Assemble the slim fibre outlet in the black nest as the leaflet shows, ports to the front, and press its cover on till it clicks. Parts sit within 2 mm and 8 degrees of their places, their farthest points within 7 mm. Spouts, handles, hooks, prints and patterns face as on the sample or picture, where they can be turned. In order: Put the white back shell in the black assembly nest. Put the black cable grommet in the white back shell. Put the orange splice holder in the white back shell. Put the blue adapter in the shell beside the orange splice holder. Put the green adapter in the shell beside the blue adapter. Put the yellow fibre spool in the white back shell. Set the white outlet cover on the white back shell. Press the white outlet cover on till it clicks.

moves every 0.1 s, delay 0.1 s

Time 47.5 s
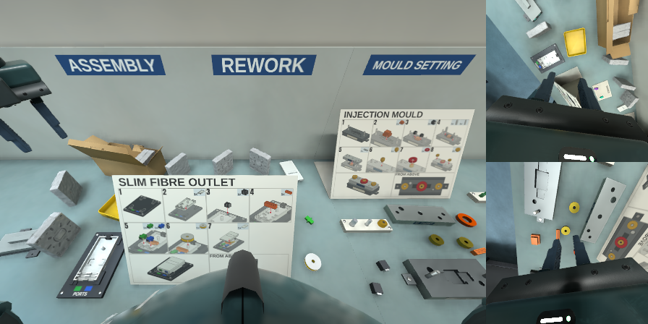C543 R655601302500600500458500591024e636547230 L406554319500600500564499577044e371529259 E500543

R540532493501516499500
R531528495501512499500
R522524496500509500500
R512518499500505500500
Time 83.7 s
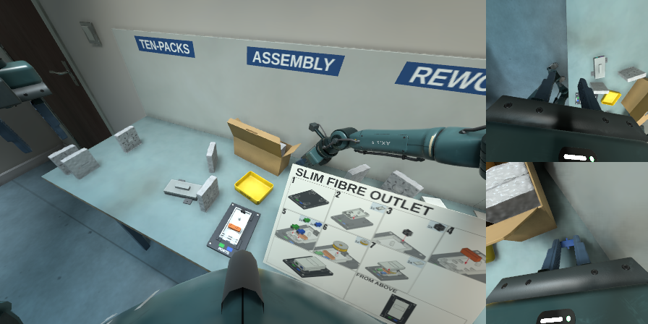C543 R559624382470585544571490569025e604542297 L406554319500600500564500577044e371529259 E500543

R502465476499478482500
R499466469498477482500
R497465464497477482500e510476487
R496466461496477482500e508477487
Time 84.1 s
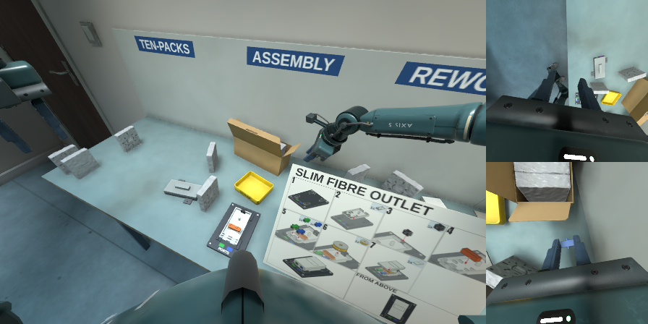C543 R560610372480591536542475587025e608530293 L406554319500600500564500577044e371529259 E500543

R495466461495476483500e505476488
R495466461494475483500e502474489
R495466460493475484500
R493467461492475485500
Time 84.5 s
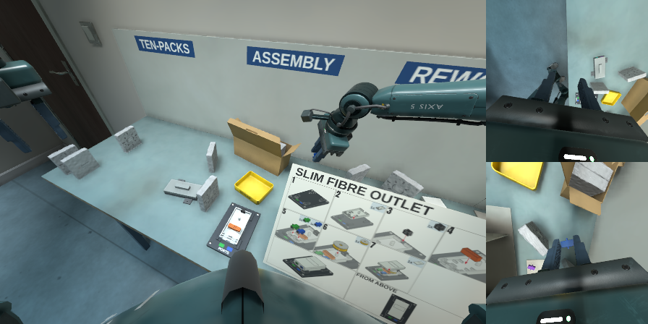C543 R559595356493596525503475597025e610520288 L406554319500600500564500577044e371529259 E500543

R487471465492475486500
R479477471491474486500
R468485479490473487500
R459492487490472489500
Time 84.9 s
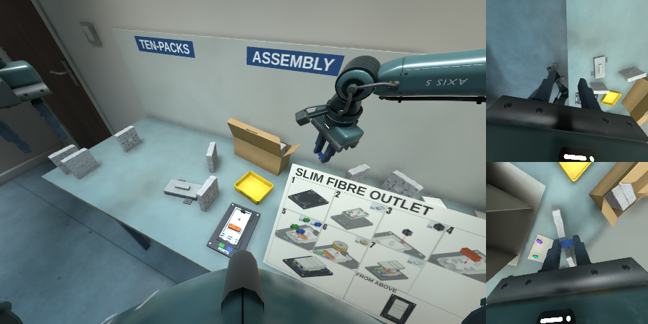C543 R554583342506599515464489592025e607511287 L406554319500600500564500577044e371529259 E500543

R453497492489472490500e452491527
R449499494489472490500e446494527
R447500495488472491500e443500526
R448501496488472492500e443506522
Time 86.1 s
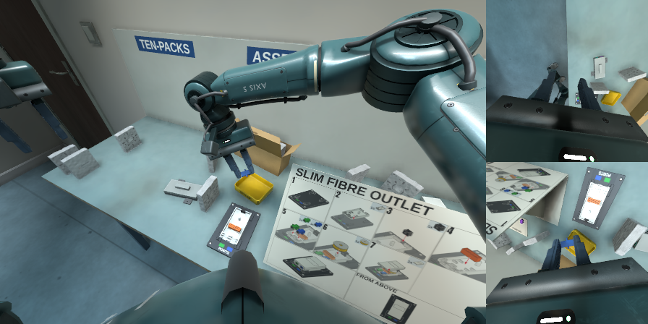C543 R502588328538592488408536486025e549518308 L406555319500600500564500577044e371529259 E500543

R492530473482471499500
R492530474482472500500
R493530474481472501500
R493530474481472501500e484523499
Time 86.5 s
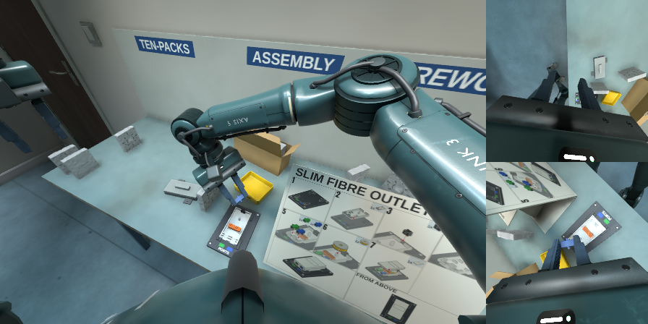C543 R498601317545588482424527441025e543528309 L406554319500600500564500577044e371529259 E500543

R493531476482475501500e485526498
R494530480484480502500e487530499
R496528486488486502500e492527498 Le500498500
R497525491493491501500
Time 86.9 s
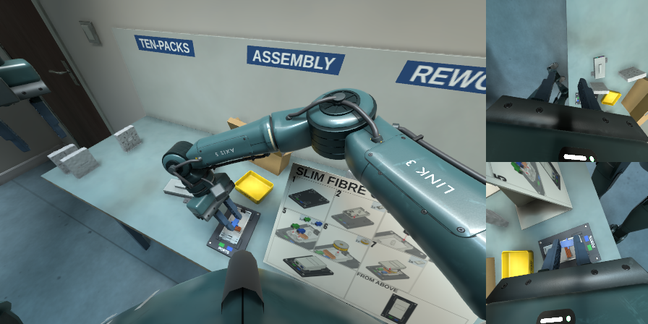C543 R496613307551583477450506413025e537539309 L406554319500600500564500577044e372528259 E500543

R498519495
R500512499
R500506500500500500500
hold
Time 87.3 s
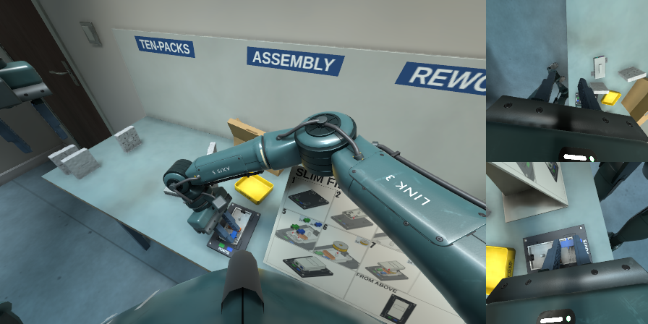C543 R495622304552582476458500409025e535546308 L406555319500600500564500577044e371529259 E500543

hold
hold
hold
R500503501500499500500
R500507502
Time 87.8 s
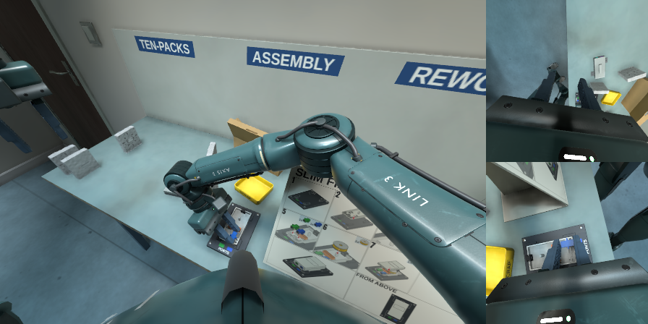C543 R495623304552582476458500409025e535547308 L406555319500600500564500577044e371529259 E500543

R500507501
R500505501
R500504500
R500504500
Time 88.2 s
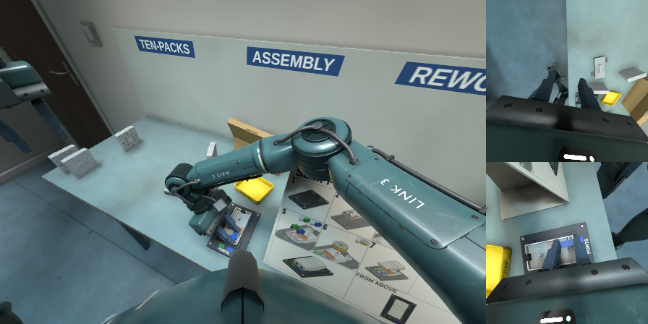C543 R495625305553582476458500409025e534548308 L406554319500600500564500577044e371529259 E500543

R500505500
R500506500
hold
R500502500
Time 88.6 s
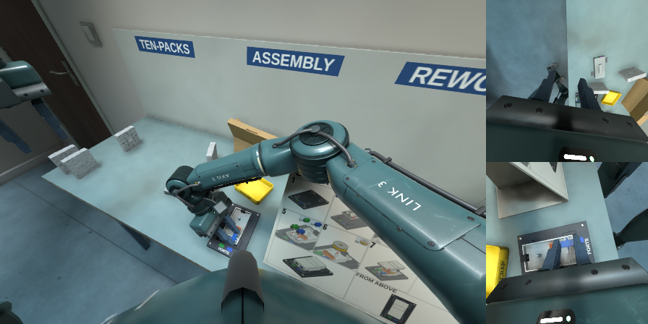C543 R495627304553581476459500409025e533550307 L406554319500600500564500577044e371529259 E500543

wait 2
R500501500
R500500500500500501510
R500500500500500501503
R500500500500500500500
R500498501
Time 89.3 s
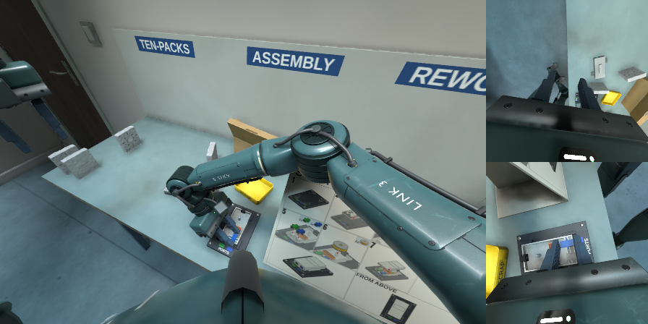C543 R495627304552582476459500409028e534550308 L406555319500600500564500577044e371529259 E500543

R500495500
R500492500
R500490500
R500491500
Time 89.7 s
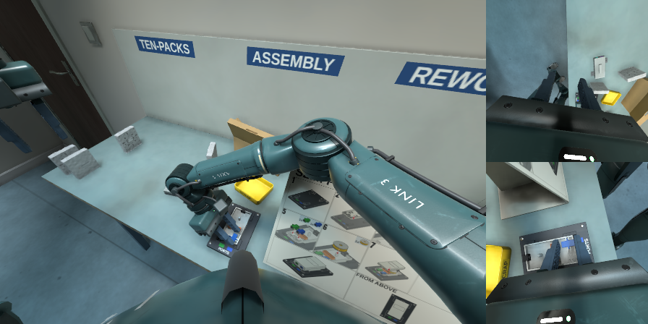C543 R495625304552582476459500409028e534549308 L406554319500600500564500577044e371529259 E500543

R500494500501500501494
R500498500503500506500
R500501500505500512494
R500503500507500515494
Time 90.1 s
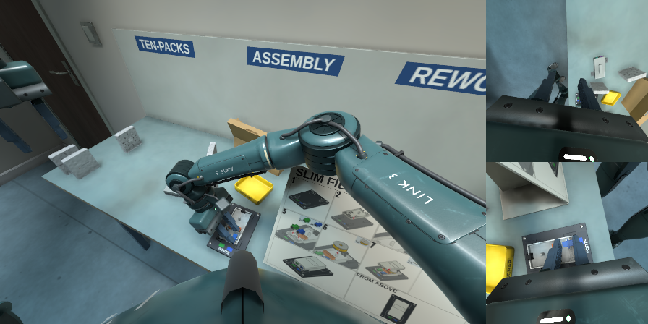C543 R495623304548585478459500409022e537546309 L406555319500600500564500577044e371529259 E500543

R499504501507500515500
R499503501507500515496
R499502501507500515500
R499502500507500516500
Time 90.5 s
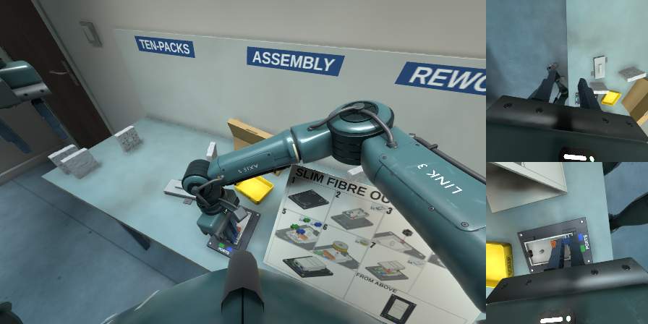C543 R495624305527595488459500409012e548543311 L406555319500600500564500577044e371529259 E500543

R499502500507500516500
R499502500507500515500
R499502501506500514500
R500503500504500509500
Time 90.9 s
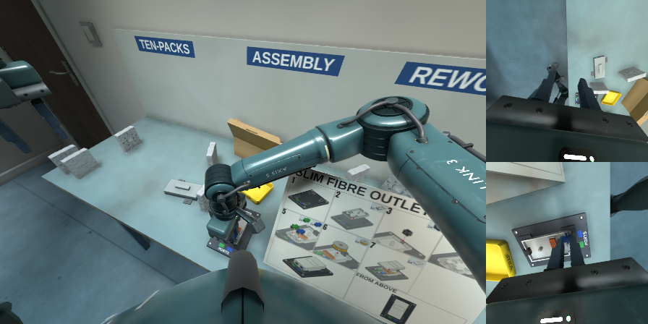C543 R494625305505600498459500409012e560541312 L406555319500600500564500577044e371529259 E500543

R500505500
R500507500
R500509500
R500510500
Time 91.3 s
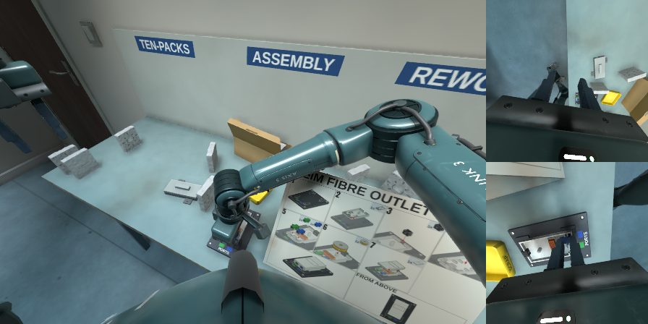C543 R494627305500600500459500409012e564542312 L406555319500600500564500577044e371529259 E500543

R500511500
R500513500
R500515500
R500516500
hold
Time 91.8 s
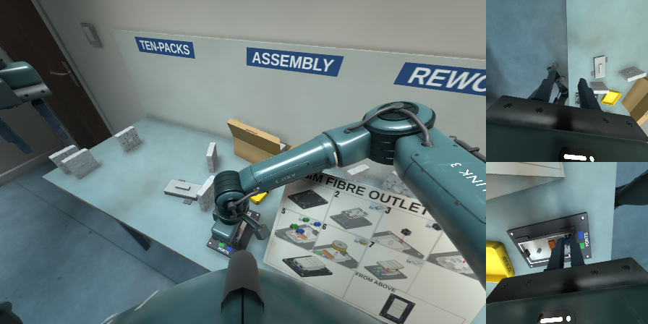C543 R494628305500600501459500409012e563543312 L406555319500600500564500577044e371529259 E500543

hold
R500517500
hold
R500509500
R500500500
R500494500
R501489501500501500500e502490500
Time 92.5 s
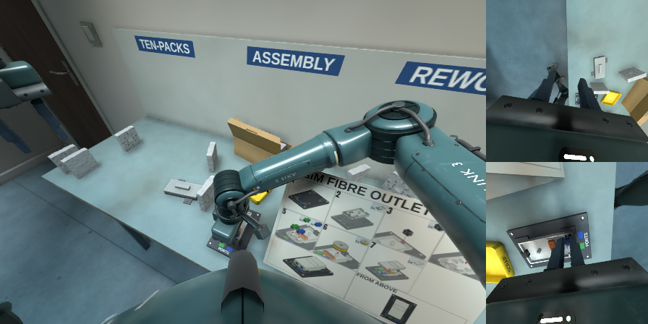C544 R494627305500600500459500409012e564543312 L406555319500600500564500577044e371529259 E500543

R503482505500505500500
R507478512500511501500
R512476521500519501500
R516475528499526501522
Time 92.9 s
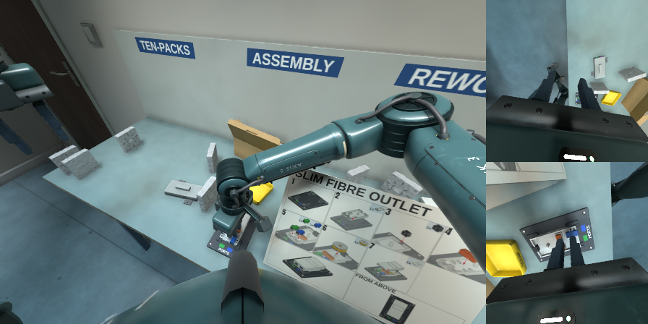C543 R496621308499600500449500414012e566539312 L406555319500600500564500577044e371529259 E500543

R518476533499530501500
R520478536499533501500
R521480537499534501500
R521480536499534501500
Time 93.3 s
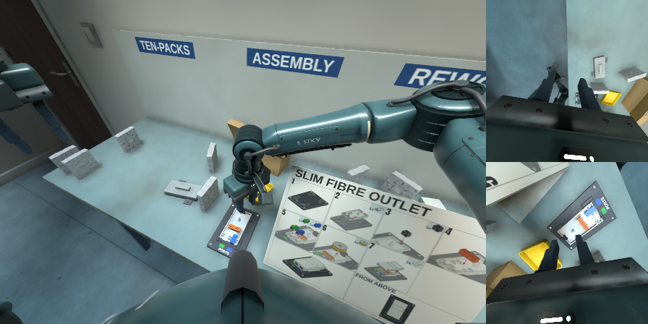C543 R504611322498600499416498445034e576535310 L406555319500600500564500577044e371529259 E500543

R522478533499534501500
R524476528499534501500e515486493
R527474519499534501500
R529472511498534500500
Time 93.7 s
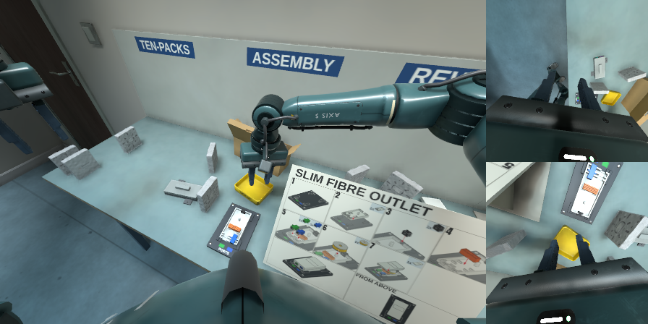C543 R514600335496600499400496492034e583530307 L406555319500600500564500577044e371529259 E500543

R533475504498534500500
R535482502498534501500
R539493502498534501500
R541503504498534501500
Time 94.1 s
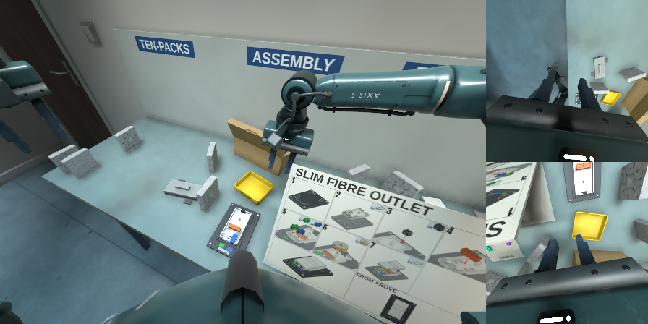C543 R528591338494600499409495541034e594525301 L406554319500600500564500577044e371529259 E500543

R542511505497534500500e526502483
R543515506497534500500
R542517507497534500500
R541518506497532501500
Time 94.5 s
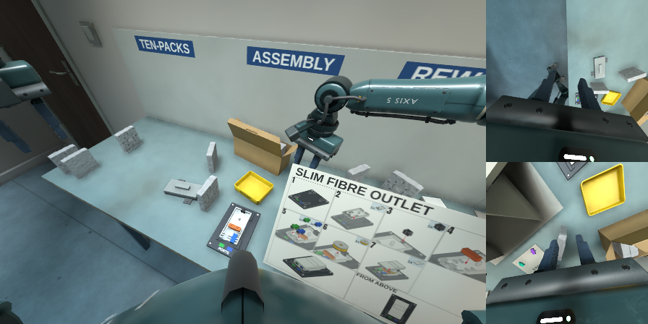C543 R546595340493600498440497580034e605525294 L406554319500600500564500577044e371529259 E500543

R535517505498526500500
R526516504498520500500
R515512503499513500500
R508509502500506500500
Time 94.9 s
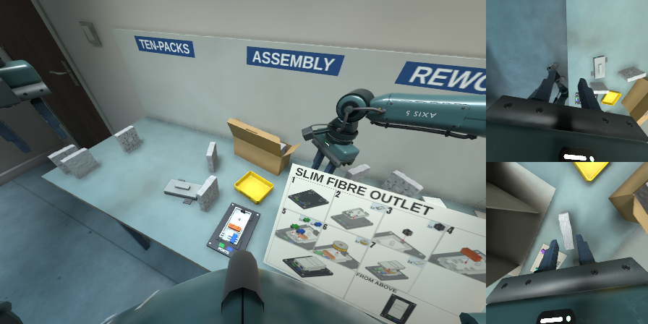C543 R559602342491600497472500596034e612529289 L406554319500600500564500577044e371529259 E500543

R503504501500502500500
hold
hold
hold
hold
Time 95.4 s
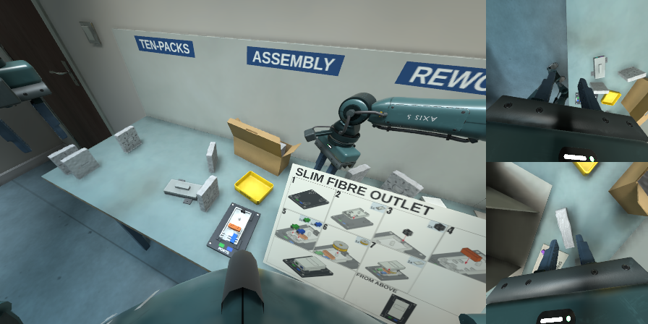C543 R560604342491600498475500597034e613531288 L406554319500600500564500577044e371529259 E500543

R500504500
R500509500
R500515500
R500518500e497505504
R500519500e497505504
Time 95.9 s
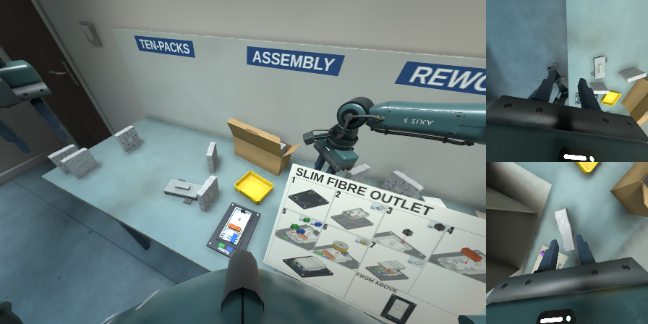C543 R560607342491600498475500597034e613532289 L406554319500600500564500577044e371529259 E500543

R500518500e497506504
R500515500
R500510500
R500505500
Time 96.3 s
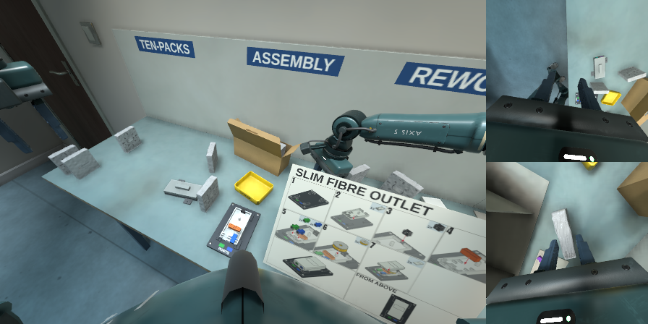C543 R560615342491600497475500597034e612535290 L406555319500600500564500577044e371529259 E500543

hold
hold
R500500500500500500497
R500500500500500500496
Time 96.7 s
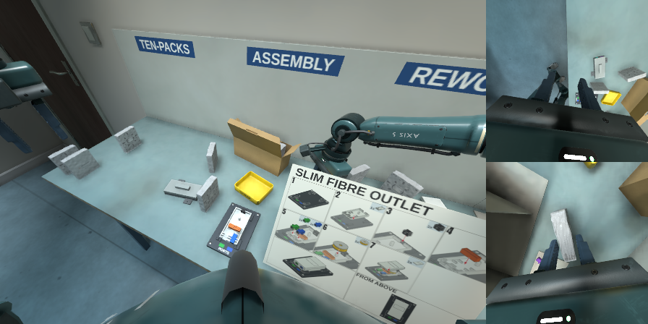C543 R560616342491600498475500597034e612535290 L406555319500600500564500577044e371529259 E500543

hold
R500500500500500500497
hold
R500500500500500500497
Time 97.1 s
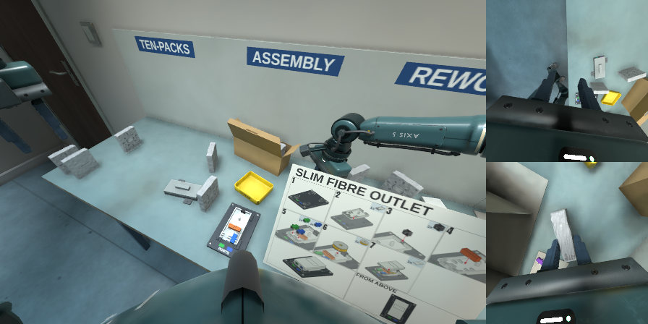C543 R560616342491600498475500597027e612535290 L406555319500600500564500577044e371529259 E500543

hold
R500500500500500500497
hold
R500500500500500500497
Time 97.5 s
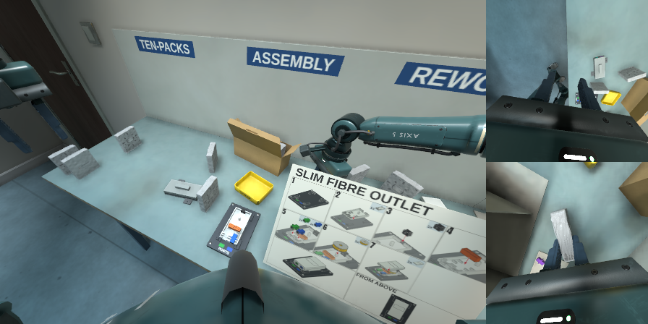C543 R560616342491600498475500597020e612535290 L406555319500600500564500577044e371529259 E500543

hold
hold
R500500500500500500496
R500500500500500500509
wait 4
R500497501
R500495503500499500500
R500494510500496500500
R501495519500493500500
